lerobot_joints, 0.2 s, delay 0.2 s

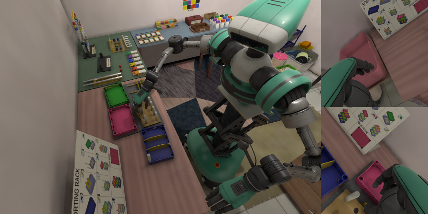R joints 81 52 -83 100 56 -57 40, 579 -168 144, 1 -1 -100, 96 27 0, 24, tips 15 20 124, 15 73 125, 6 43 74, -10 40 66, -21 39 59. L joints -5 57 34 123 62 -85 12, 426 418 235, 0 -1 -100, -100 1 0, 96, tips 15 12 123, 21 -106 124, 4 -106 125, -13 -107 122, -28 -104 102. Torso joints 246. Base. Camera 668 486 907, -20 -62 -76, -94 35 -4
{"right_j1.pos": 81.4, "right_j2.pos": 52.0, "right_j3.pos": -82.7, "right_j4.pos": 100.4, "right_j5.pos": 56.3, "right_j6.pos": -56.6, "right_j7.pos": 40.2, "right_grip.pos": 25, "right_thumb_x.pos": 15.1, "right_thumb_y.pos": 19.7, "right_thumb_z.pos": 124.0, "right_index_x.pos": 15.1, "right_index_y.pos": 73.2, "right_index_z.pos": 125.2, "right_middle_x.pos": 6.4, "right_middle_y.pos": 43.4, "right_middle_z.pos": 74.3, "right_ring_x.pos": -9.7, "right_ring_y.pos": 40.1, "right_ring_z.pos": 66.0, "right_little_x.pos": -21.1, "right_little_y.pos": 38.8, "right_little_z.pos": 59.4, "left_j1.pos": -5.3, "left_j2.pos": 57.3, "left_j3.pos": 33.9, "left_j4.pos": 122.7, "left_j5.pos": 62.4, "left_j6.pos": -85.4, "left_j7.pos": 11.5, "left_grip.pos": 100, "left_thumb_x.pos": 15.0, "left_thumb_y.pos": 12.0, "left_thumb_z.pos": 123.1, "left_index_x.pos": 21.1, "left_index_y.pos": -105.7, "left_index_z.pos": 124.2, "left_middle_x.pos": 4.0, "left_middle_y.pos": -106.2, "left_middle_z.pos": 125.3, "left_ring_x.pos": -12.5, "left_ring_y.pos": -106.9, "left_ring_z.pos": 121.5, "left_little_x.pos": -28.1, "left_little_y.pos": -104.4, "left_little_z.pos": 102.2, "t1.pos": 246.0, "forward.pos": 0.0, "left.pos": 0.0, "turn_left.pos": 0.0}

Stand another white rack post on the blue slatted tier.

{"right_j1.pos": 79.2, "right_j2.pos": 61.9, "right_j3.pos": -82.6, "right_j4.pos": 100.8, "right_j5.pos": 62.7, "right_j6.pos": -49.6, "right_j7.pos": 29.0, "right_grip.pos": 24, "right_thumb_x.pos": 15.2, "right_thumb_y.pos": 19.6, "right_thumb_z.pos": 124.0, "right_index_x.pos": 15.2, "right_index_y.pos": 73.1, "right_index_z.pos": 125.3, "right_middle_x.pos": 6.4, "right_middle_y.pos": 43.3, "right_middle_z.pos": 74.5, "right_ring_x.pos": -9.7, "right_ring_y.pos": 40.2, "right_ring_z.pos": 65.4, "right_little_x.pos": -20.9, "right_little_y.pos": 38.7, "right_little_z.pos": 59.4, "left_j1.pos": -5.3, "left_j2.pos": 57.3, "left_j3.pos": 33.8, "left_j4.pos": 122.6, "left_j5.pos": 62.4, "left_j6.pos": -85.3, "left_j7.pos": 11.5, "left_grip.pos": 100, "left_thumb_x.pos": 15.0, "left_thumb_y.pos": 12.0, "left_thumb_z.pos": 123.1, "left_index_x.pos": 21.1, "left_index_y.pos": -105.7, "left_index_z.pos": 124.2, "left_middle_x.pos": 4.0, "left_middle_y.pos": -106.2, "left_middle_z.pos": 125.3, "left_ring_x.pos": -12.5, "left_ring_y.pos": -106.9, "left_ring_z.pos": 121.5, "left_little_x.pos": -28.1, "left_little_y.pos": -104.4, "left_little_z.pos": 102.2, "t1.pos": 246.1, "forward.pos": 0.1, "left.pos": 0.2, "turn_left.pos": 0.0}
